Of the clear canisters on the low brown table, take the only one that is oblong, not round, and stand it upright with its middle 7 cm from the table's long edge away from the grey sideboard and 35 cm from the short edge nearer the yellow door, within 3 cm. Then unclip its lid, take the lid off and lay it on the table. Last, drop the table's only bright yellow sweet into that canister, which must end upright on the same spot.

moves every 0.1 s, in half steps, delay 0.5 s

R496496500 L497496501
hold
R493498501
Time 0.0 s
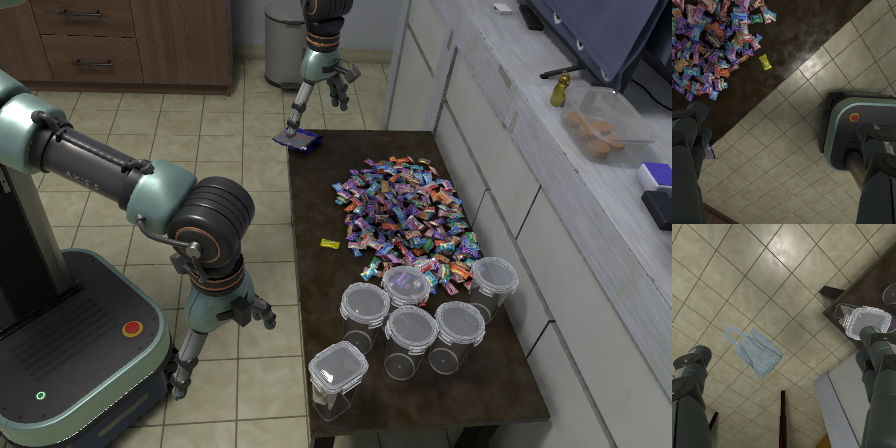C544 R478654345500600500563500578126t500425646i512574647m488574647e406565362 L504645477500600500438500422126t500575645i512426647m488426647e455563535

hold
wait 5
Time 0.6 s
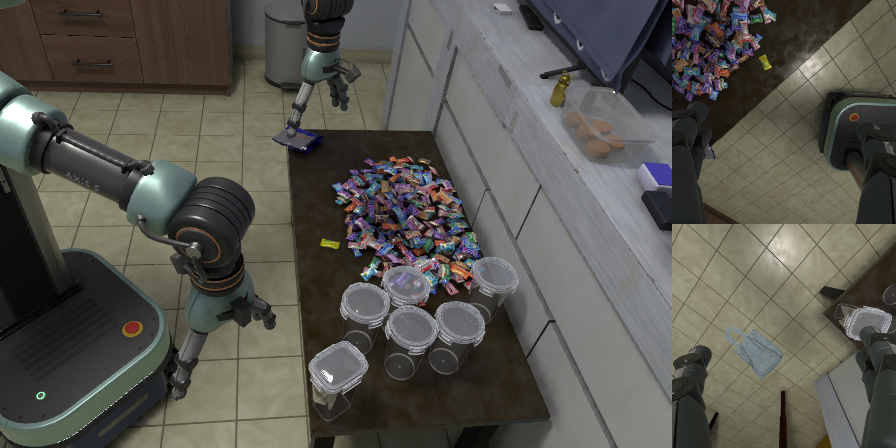C544 R478654345500600500563500578126t500425646i512574647m488574647e406566362 L505645477500600500438500422126t500575645i512426647m488426647e455564535

Rt500501500i500499500m500499500 L494498500498498499500t500499500i500501500m500501500
R497498501503506497500t500509500i500491500m500491500 L486500488494490504500t500491500i500509500m500509500
R501496503506516496500t500512500i500488500m500488500 L478504474487482510500t500488500i500512500m500512500
R507496503509524495500t500511500i500489500m500489500e488532502 L471506455476470516500t500489500i500511500m500511500
R509496504512530492500t500508499i500490499m500490499e483554504 L464506442470460520500t500493500i500499500m500499500
R510496502516538492500t500506500i500489500m500489500e486530496 L459500422464450528500t500493502i500506501m500506501
R512494503520546489500t500506500i500489500m500489500e497508486 L456492404457440536500t500502500i500504500m500504500
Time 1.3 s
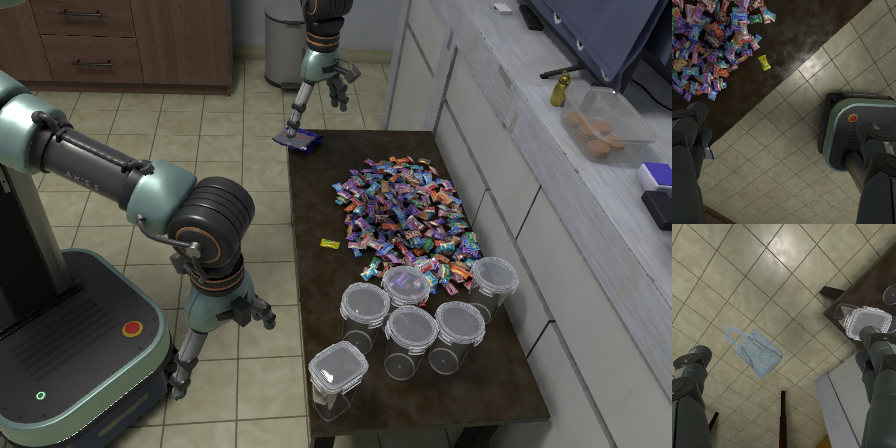C544 R478654345500600500563500578126t500426646i512573647m488573647e406565362 L504646476500600499439499421126t500574646i512427647m488427647e455563535

R516490502522550490500t500506500i500488500m500488500e493506486 L460482392452434543500t500501499i500503499m500503499
R516488502524550490500t500507500i500489496m500489496e491516490 L471470393452434547500t500500498i500502499m500502499
R514488502527550492500t500508500i500496500m500496500e488524488 L482460397453436552500t500492501i500505501m500505501
R515484500527550492500t500508500i500496497m500496497 L491452401454438554500t500501500i500501500m500501500
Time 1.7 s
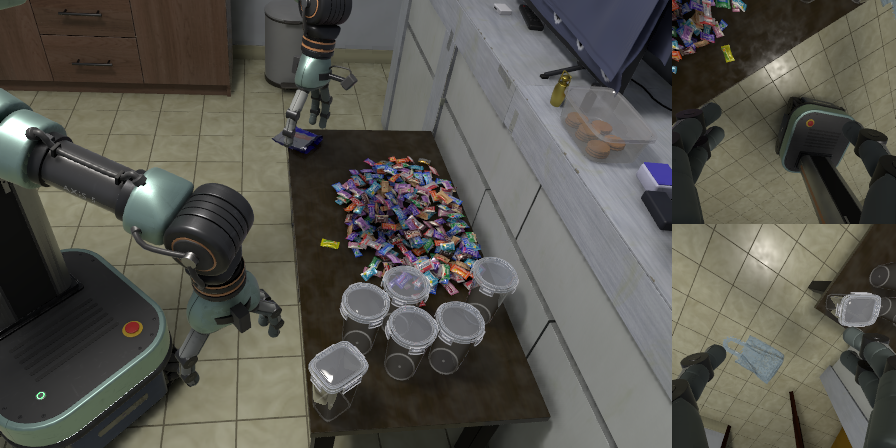C544 R481654346505600507577491564100t500440646i512558647m488558647e404571362 L497647465489597480462477411108t500561646i512436647m488436647e453568535

R513482499528550494500t500509497 L504442406451438560500t500501500
R512480496530548495500t500501500i500495499m500495499 L515434413452438564500t500502499
R511478494530546495500t500498500i500500499m500500499 L526434426453442565500
R510476496532548496500t500503498 L538432436452444569500
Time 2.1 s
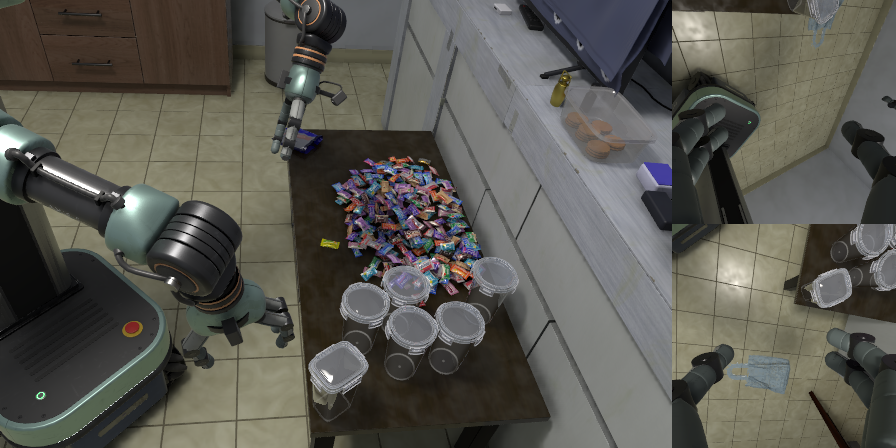C544 R485653347517596520593477529079t500447646i512543645m488543645e402574360 L490642441478577440519443420102t500560645i512442647m488442647e449579532

R507474494532546496500t500515498i500493499m500493499 L547436450451448571500
R505472493534544497500t500504497i500500499m500500499 L555440462451450575500
R505470493536542498500t500498500 L563448474450452579500
R504466491538542498500t500496499 L567458485449454581500
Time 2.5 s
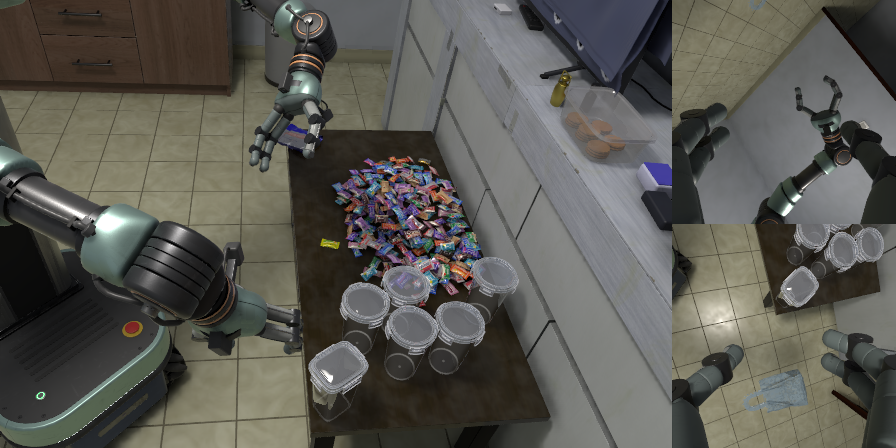C544 R489649347531590531595471488069t500454645i512540644m488540644e399580358 L492629421486541410575445463100t500560646i512442647m488442647e444590528

R500464489539540499500t500498499i500502500m500502500 L571472495447456582500
R498462490539538499500 L572486504446456584500
R493462491539536499500 L568504509447460586500
R492458492541534500500 L564520512446462588500
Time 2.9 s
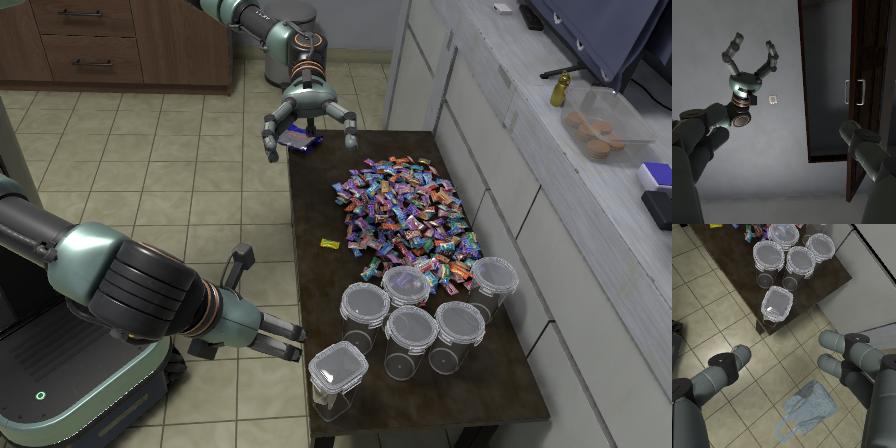C544 R492644346544582538586476454058t500462643i512537643m488537643e394587357 L502617411507509401599484505100t500559645i512442647m488442647e439601522

R490460492539528501500 L549532512450466579500
R490464494534524501500 L535540510459472567500
R487468495532520500500 L527542509463476563500
R488472497528516501500 L517538505470482552500
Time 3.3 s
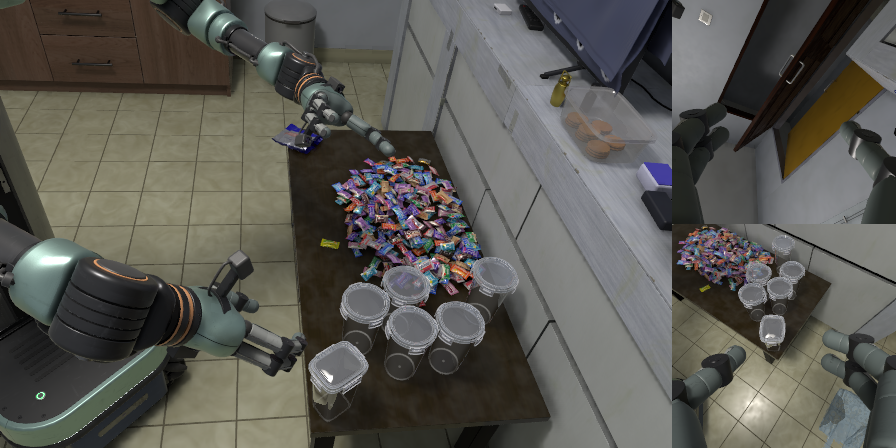C544 R493636343559567545564495424065t500458642i512541643m488541643e390593356 L521610410546486412575559530100t500559645i512442647m488442647e434609513

R490478498522512500500 L507534503477486540500
R490478498517510501500 L503532503480486533500
R490480498517508501500 L501530503482488532500
R490480498517508501500 L500532500482488534500
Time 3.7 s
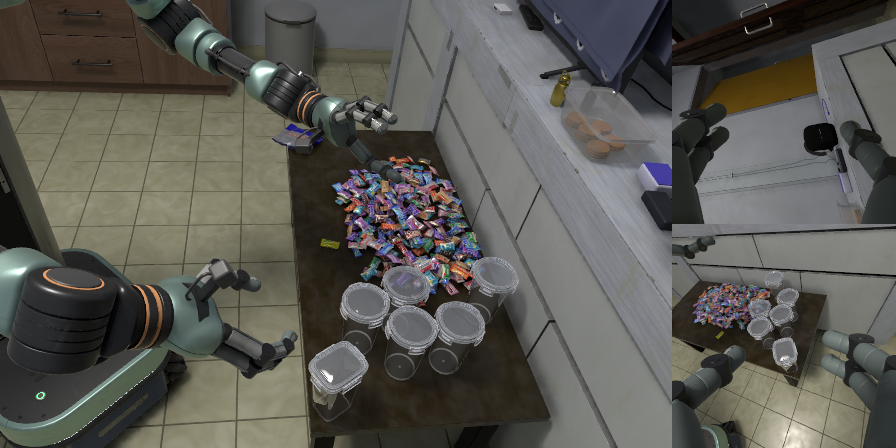C544 R492628342568555549547518414066t500458642i512541643m488541643e385599356 L532618412571493430523596514100t500559645i512442647m488442647e429616505

R486472498523510501500 L493548495474484546500
R477458497536514502500 L486574488463478569500
R470450498544516503500 L469590476457476582500
R465448501546514504500 L453594467460476585500
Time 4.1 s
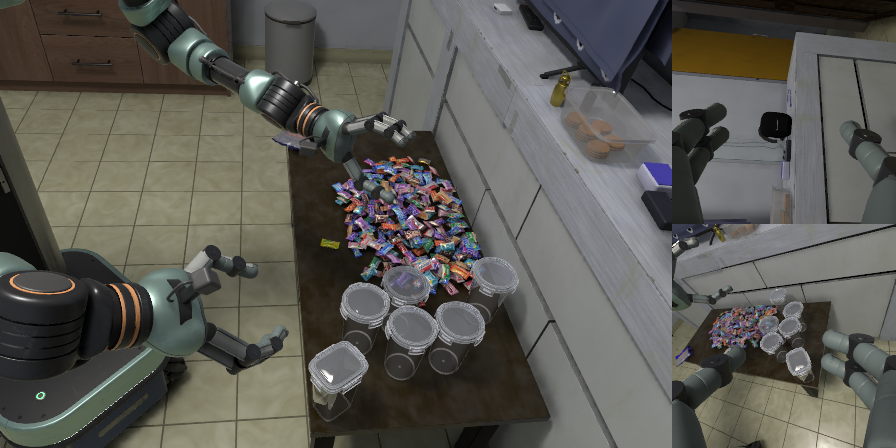C544 R490623341572547551539532414066t500458642i512541643m488541643e382602356 L535627413579505438492600497100t500559645i512442647m488442647e427619499

R462446504546512504500 L436592461465476585500
R460446507544508503500 L424584453467480584500
R461450510542504504500 L418570453472484577500
R466458510535502504500 L421552456477488566500
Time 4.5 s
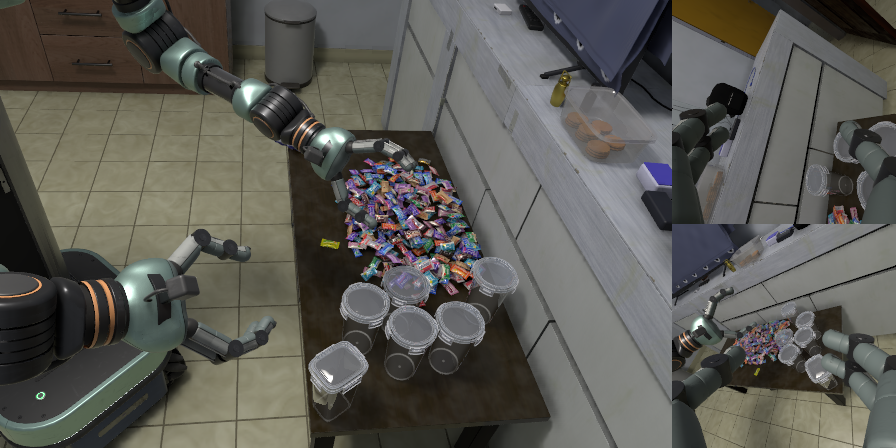C544 R487616341576537553531551420066t500458642i512541643m488541643e378605356 L533640411580525446454585473100t500559645i512442647m488442647e424621494

R475468509525500502500 L438532466484492548500
R480476507519500501500 L454520476490494535500
R488488504 L473510487496498520500
R495494502
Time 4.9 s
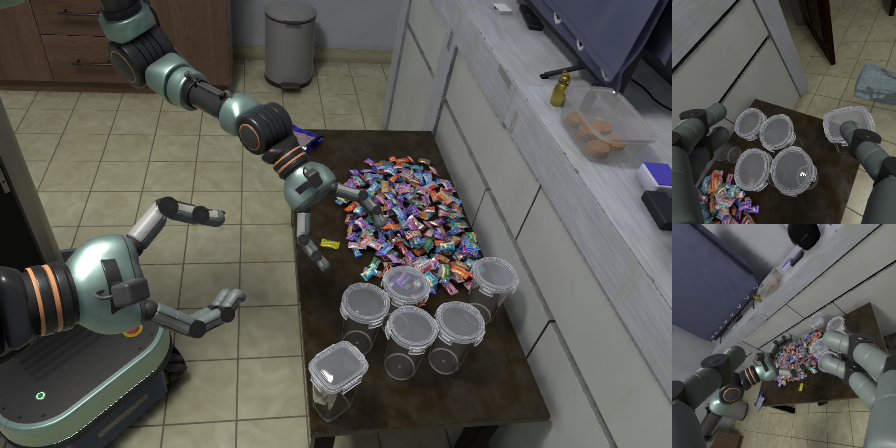C544 R479604342580521556523576439066t500458642i512541643m488541643e371610356 L518661402562558447423533446100t500559645i512442647m488442647e420624484

hold
R499498502500500500500 L499498502500500500500
hold
hold
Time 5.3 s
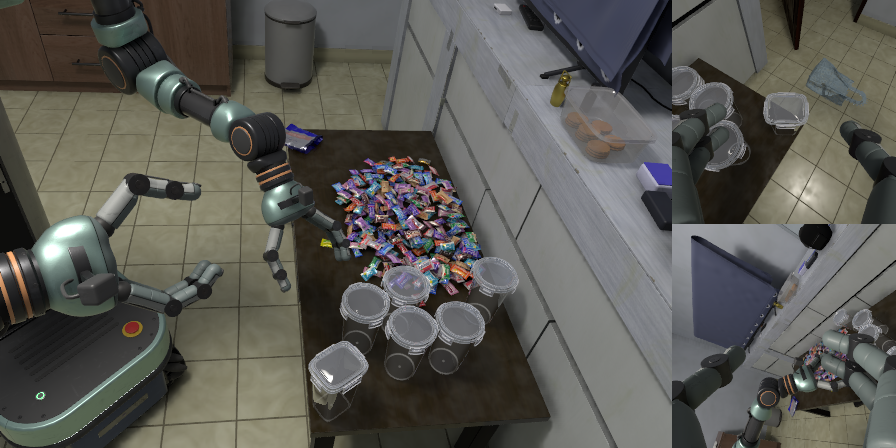C544 R474598344580512559521586453066t500458642i512541643m488541643e367612357 L506668396544570444421501439100t500559645i512442647m488442647e418625478

hold
hold
R496496500
L497496501
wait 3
R499500502 L499502502
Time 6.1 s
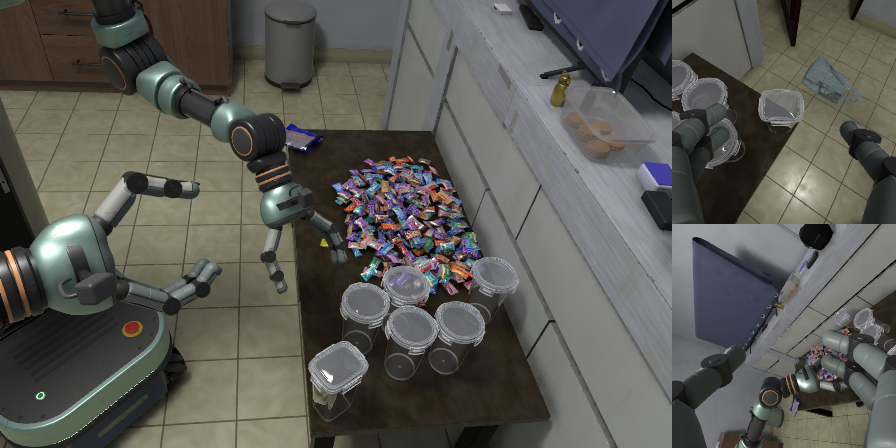C544 R474598344580512559521586453066t500458642i512541643m488541643e367613357 L505668395543571444420500439100t500559645i512442647m488442647e418625478

R497510501e503510499 L499510502e501512498
R497522501e501524498 L499522502e501526498
R497534501e501536498 L498534499e501538498
R500540500e501540498 L498542499e501540498
R499550502e500542500 L500550500e502542496
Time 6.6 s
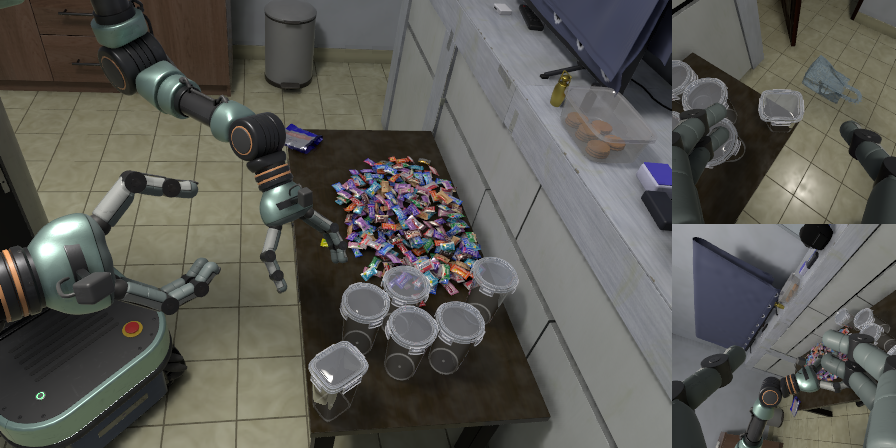C544 R474598344580512559521586453066t500458642i512541643m488541643e367613357 L505668395543571444420500439100t500559645i512442647m488442647e418625478

R497550501e500542500 L499548502e501542498
R497544501e500542500 L497542501e501542498
R497538501e501540498 L497538501e501542498
R497534501e501540498 L498536499e501540498
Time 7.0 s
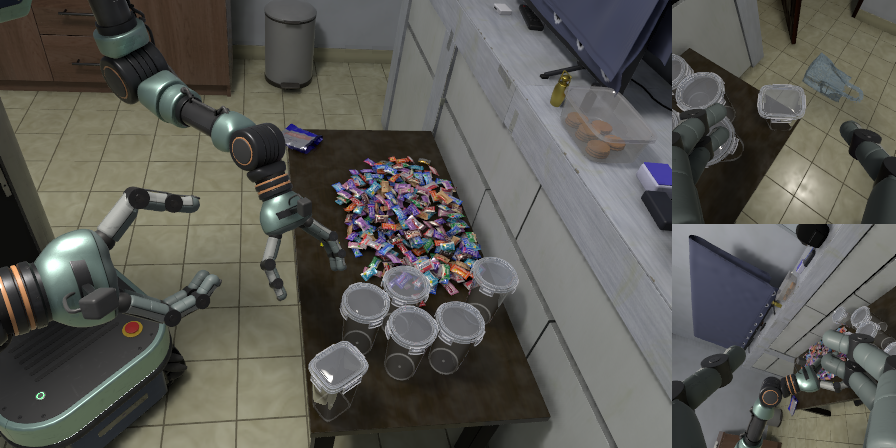C544 R474604344580512559521586453066t500458642i512541643m488541643e367617357 L505674395543571444420500439100t500559645i512442647m488442647e418629478

R497536501e501540498 L498536499e501540498
R498540499e501540498 L500538500e501542498
R498540499e501540498 L499540502e501542498
R499540502e501540498 L499540502e501542498
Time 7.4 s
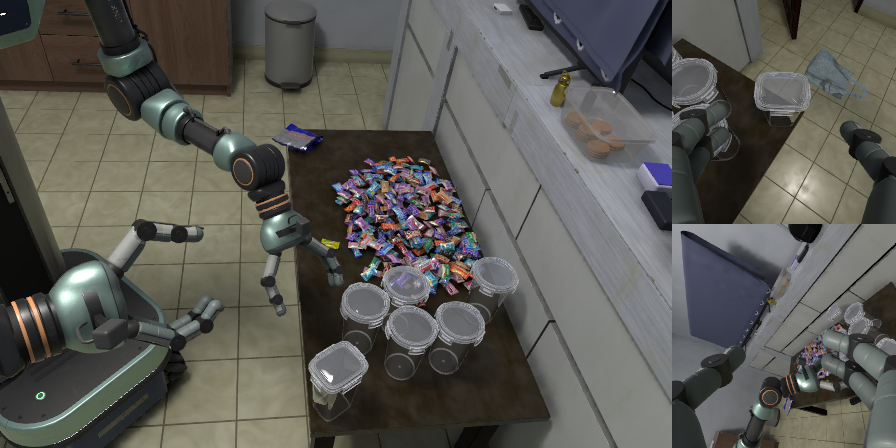C544 R474615344580512559521586453066t500458642i512541643m488541643e366627357 L505685395543571444420500439100t500559645i512442647m488442647e418639478

R499538502e503540499 L497538501e501542498
R497538501e501540498 L498536499e501542498
R497536501e501540498 L498538499e501542498
R497538501e501540498 L500538500e501540498
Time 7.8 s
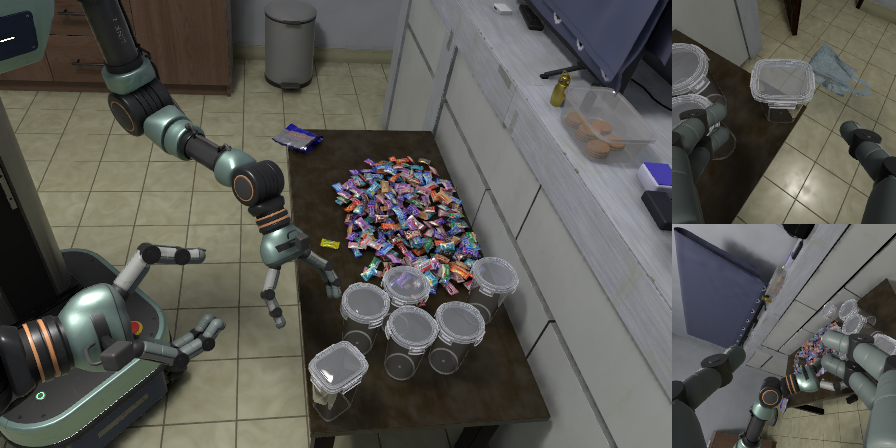C544 R474624344580512559521586453066t500458642i512541643m488541643e366636357 L505694395543571444420500439100t500559645i512442647m488442647e418647478

R499540502e501540498 L499540502e501542498
R500538500e501540498 L499536502e503542499
R498530499e503540497 L497530501e502542501
R497518501e503530497 L498518499e502532501
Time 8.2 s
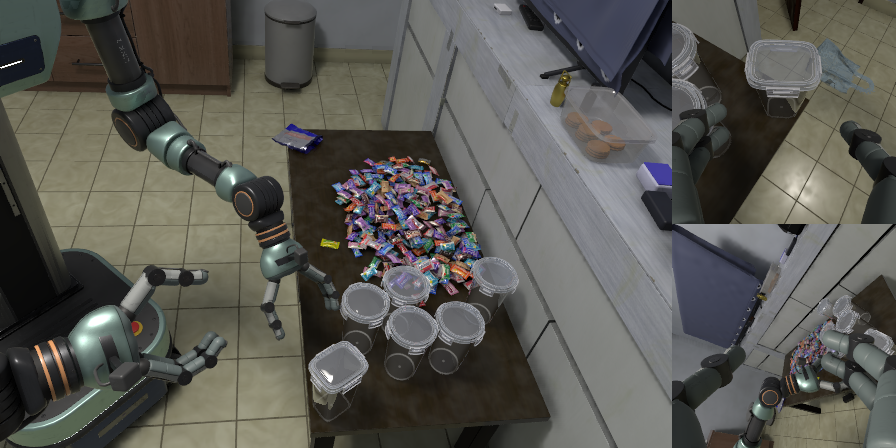C544 R474632344580512559521586453066t500458642i512541643m488541643e366645357 L505703395543571444420500439100t500559645i512442647m488442647e417657478

L500508500
hold
hold
hold
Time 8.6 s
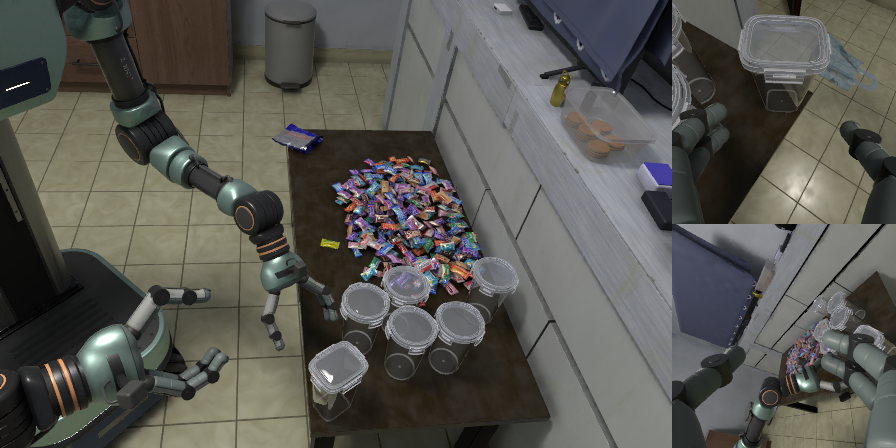C544 R474641344580512559521586453066t500458642i512541643m488541643e366654357 L505711395543571444420500439100t500559645i512442647m488442647e418666478

hold
L511514483
L526528468
L536536456500498500500
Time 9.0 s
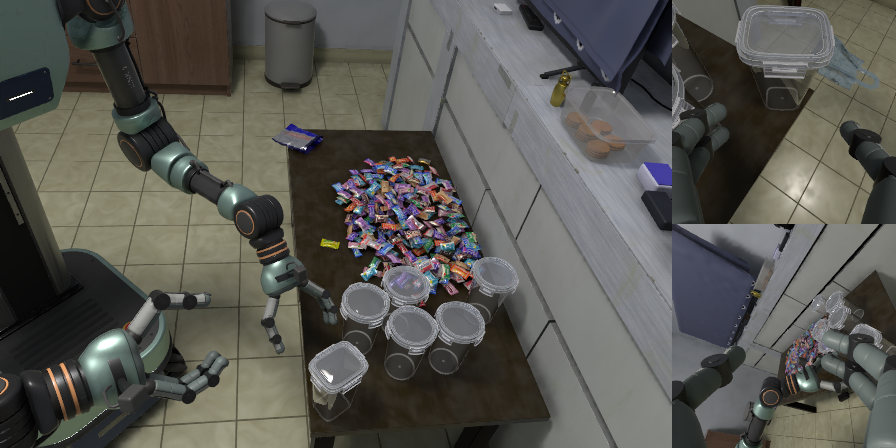C544 R474642344580512559521586453066t500458642i512541643m488541643e367657357 L505713395543571444420500439100t500559645i512442647m488442647e418670478

L537540453
L534532454
L532520459
L530512465
L524508469
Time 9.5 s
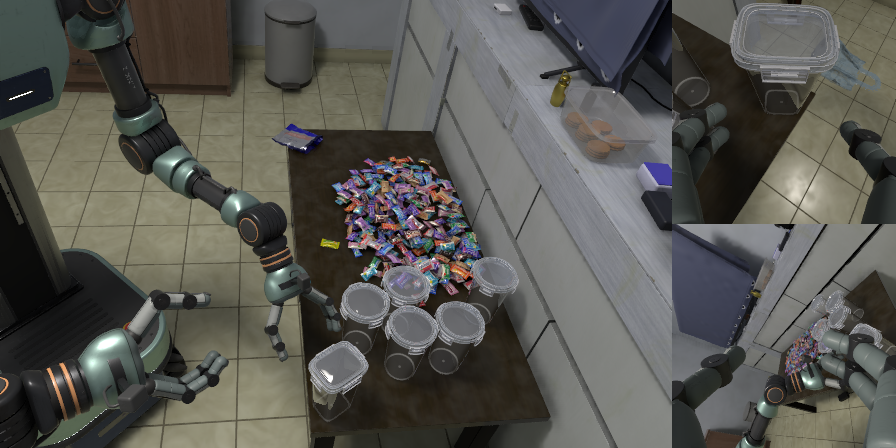C544 R474642344580512559521586453066t500458642i512541643m488541643e367657357 L508716392543571444420500439100t500559645i512442647m488442647e420669473

L514502482
L504500495500498500500
hold
hold
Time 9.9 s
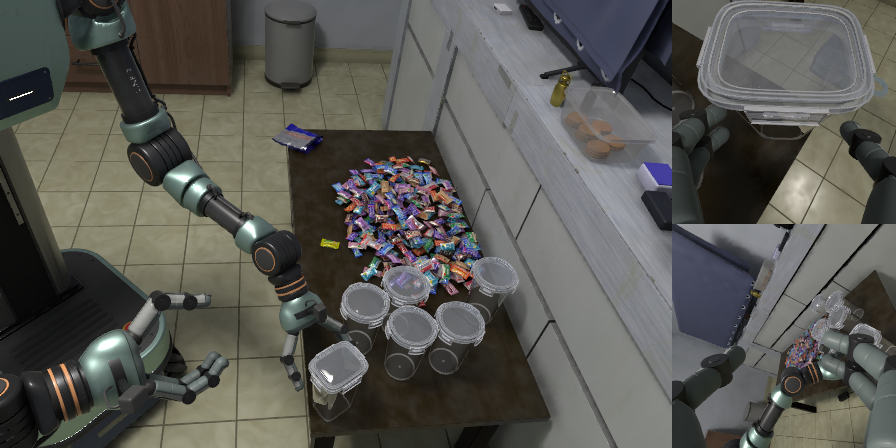C544 R474643344580512559521586453066t500458642i512541643m488541643e367657357 L516723382543571444421500439100t500559645i512442647m488442647e428666462

Lt500494500i500504500m500504500
Li500505500m500505500
Li500505500m500505500
Li500505500m500505500
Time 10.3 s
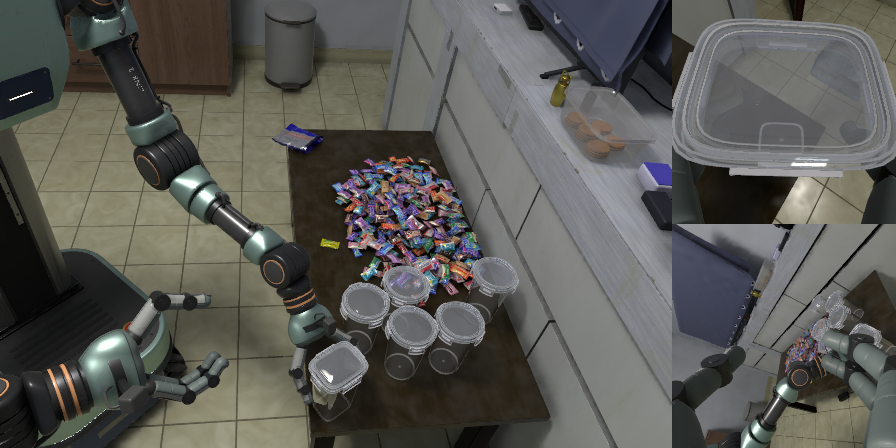C544 R474643344580512559521586453066t500458642i512541643m488541643e367658357 L519725377543571444421500438100t500559645i512442647m488442647e432664457

Lt500499500i500505500m500505500
Lt500498500i500505500m500505500
Lt500497500i500505500m500505500
Lt500496500i500505500m500505500
Lt500496500i500505500m500505500
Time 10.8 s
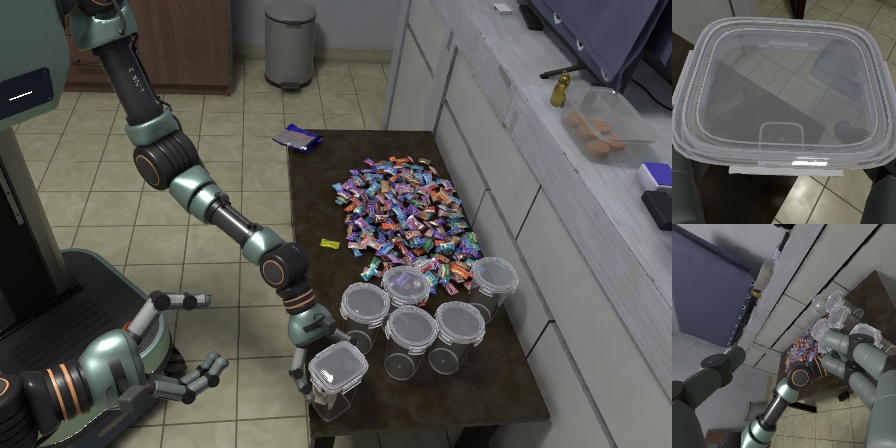C544 R474643344580512559521586453066t500458642i512541643m488541643e367658357 L519725377544571444421500438091t500554645i512446647m488446647e432664457

Lt500496500i500505500m500505500
Lt500496500i500505500m500505500
Lt500501500i500501500m500505500
Lt500500501m500501500
Lt500487499i500510499m500509499
Lt500472497i500520498m500518498
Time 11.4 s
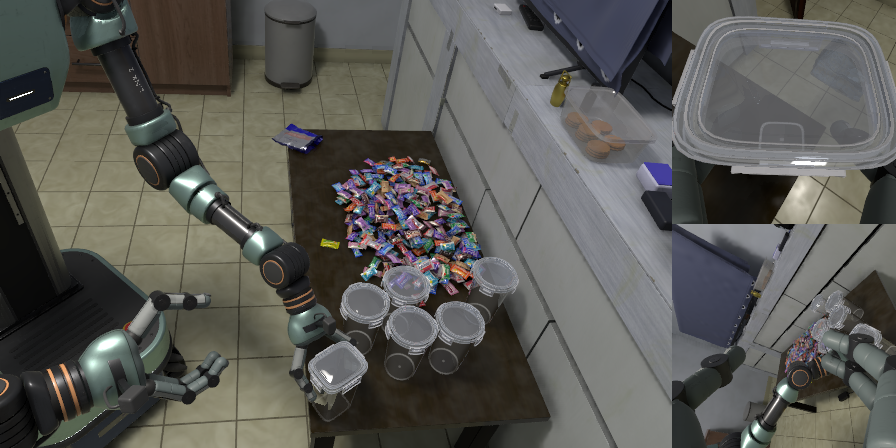C544 R474643344580512559521586453066t500458642i512541643m488541643e367658357 L519725377544571444421500438078t500550645i512454647m488455647e432664457

Lt500464492i500527495m500526495
Lt500466493
Lt500465492i500529494m500528494
hold
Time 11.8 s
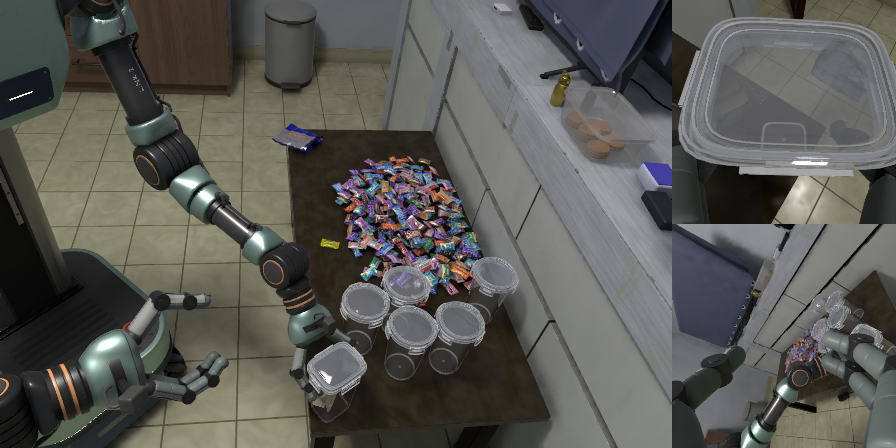C544 R474643344580512559521586453066t500458642i512541643m488541643e367658357 L519725377544571444421500438075t500550646i512456647m488458647e432664457

hold
L485476505
L468458510
L437460526
L415472543
L410482565
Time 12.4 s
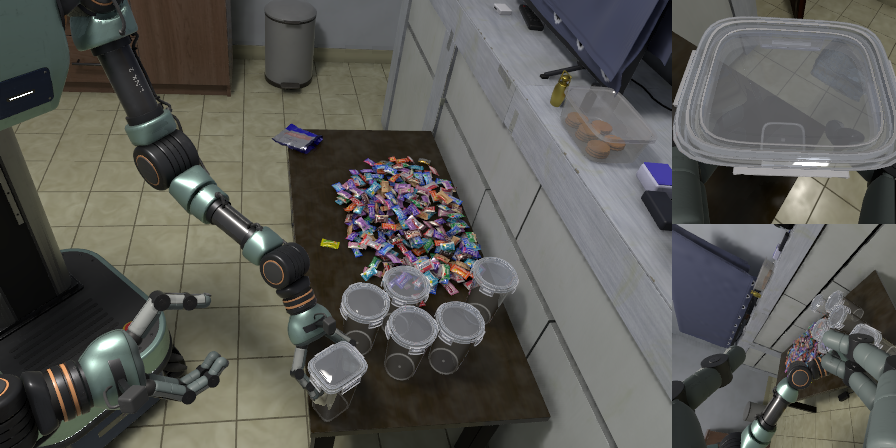C544 R474643344580512559521586453066t500458642i512541643m488541643e367658357 L519725378544571444421500438069t500545645i512459646m488460646e432664457

L425486581500502500500
L451492597
L470496609498502499500
L487498609498504499500
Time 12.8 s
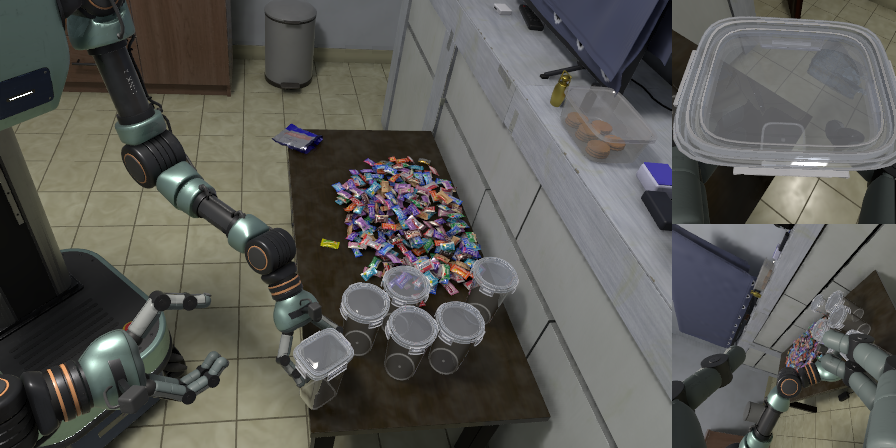C544 R474643344580512559521586453066t500458642i512541643m488541643e367658357 L513719380544571444421500438068t500545645i512459646m488460646e425667461

L495500611
L507504609
L519506605500502500500
L534508596
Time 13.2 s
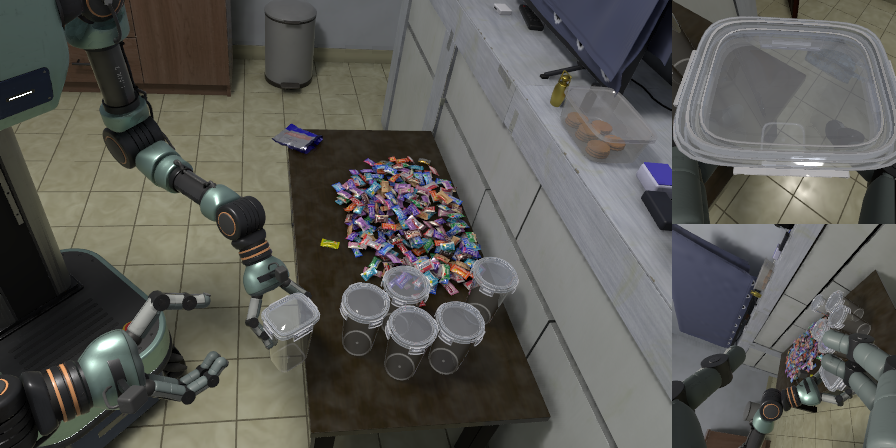C544 R474643344580512559521586453066t500458642i512541643m488541643e367657357 L496716401543571444421500439068t500545645i512459646m488460646e410670480

L547510591
L555512586
R498498499 L558512580
L556514573
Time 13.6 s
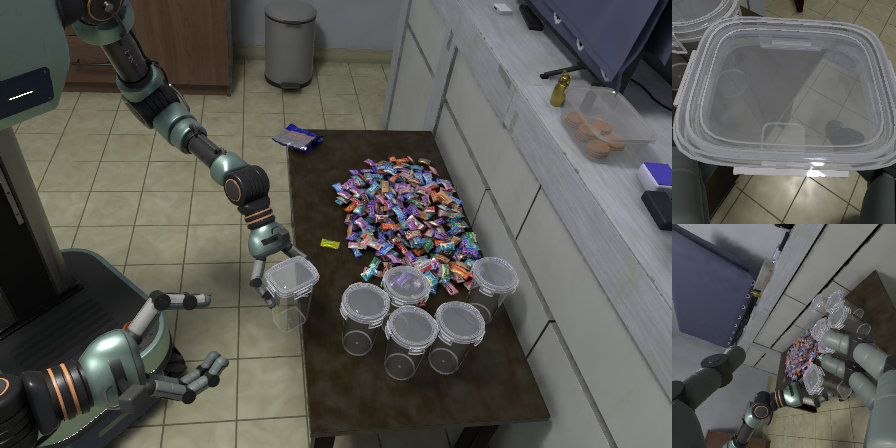C544 R474642344580512559521586453066t500458642i512541643m488541643e367657357 L497717424542571443420500440068t500545645i512459646m488460646e413663507

L549514559
L534520538
L517524516
L504514502
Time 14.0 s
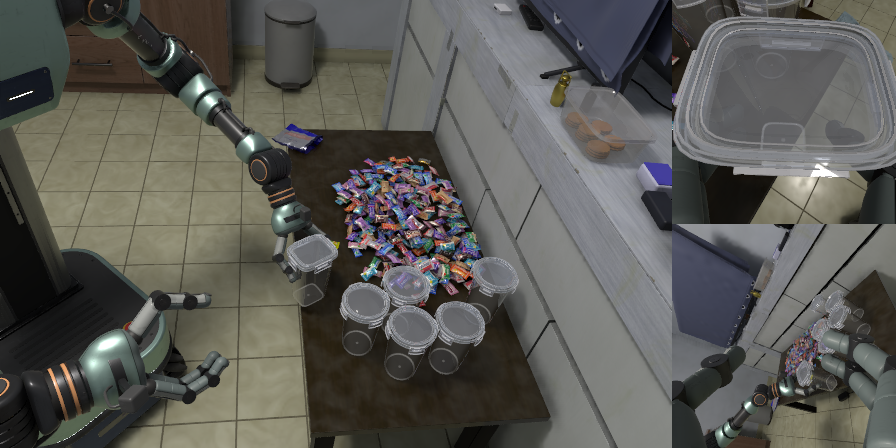C544 R474643344580512559521586453066t500458642i512541643m488541643e367657357 L508720443542571443419500441068t500545645i512459646m488460646e424652523

L500504500
hold
hold
Lt500474496i500522497m500521497
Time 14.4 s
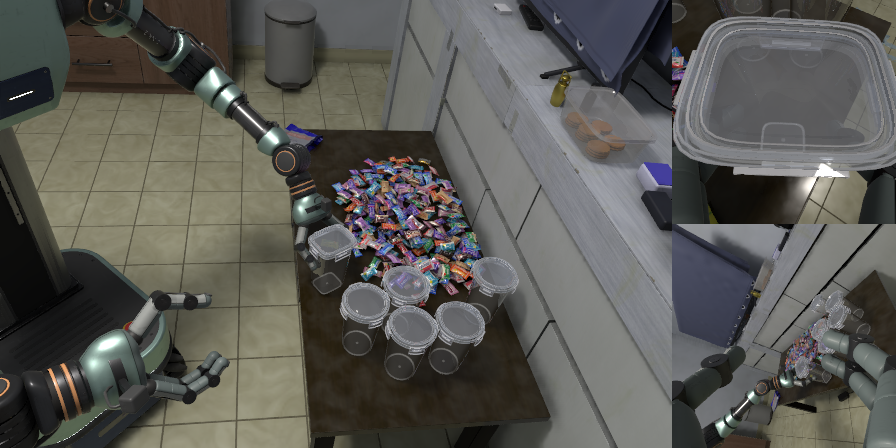C544 R474643344580512559521586453066t500458642i512541643m488541643e367657357 L517724454542571443419500441068t500545645i512459646m488460646e430648524

Lt500491500i500507500m500507500
Lt500501500i500499500m500499500
Lt500502500i500498500m500498500
Lt500502500i500497500m500497500
Lt500503500i500497500m500497500
Lt500507500i500491500m500490500
Li500493500m500492500
Lt500502500
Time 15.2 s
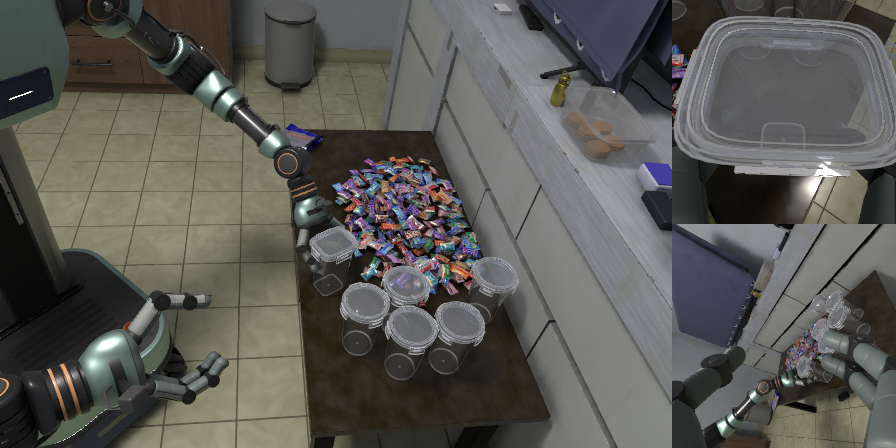C544 R474643344580512559521586453066t500458642i512541643m488541643e367657357 L518725454542570443419500441072t500547645i512457647m488458647e430649523

Li500499500
hold
hold
L498498499
